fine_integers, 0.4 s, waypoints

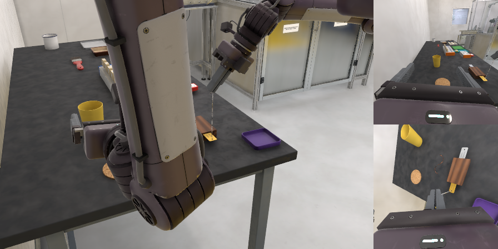R 446 82 1024, 32 48 -82, 11 -88 -47, 2. L 354 428 1076, 96 -26 -11, -27 -96 -12, 110. Camera -158 645 1344, 70 -54 -47, -62 -78 -2
44587,8207,102360,-25996,-375,-4618,213,35444,42759,107621,22294,-4336,20336,11000

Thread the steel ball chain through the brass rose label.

44587,8207,101160,-26028,-324,-4569,599,35424,42754,107629,22299,-4329,20341,11000
